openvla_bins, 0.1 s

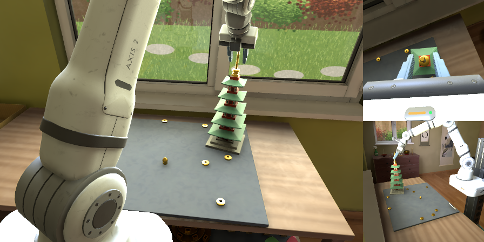R 194 -217 823, 19 48 86, 93 21 -32, 37. Base. Camera 600, 2 -86 -51

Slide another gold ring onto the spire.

128 113 119 128 128 128 86 128 128 128
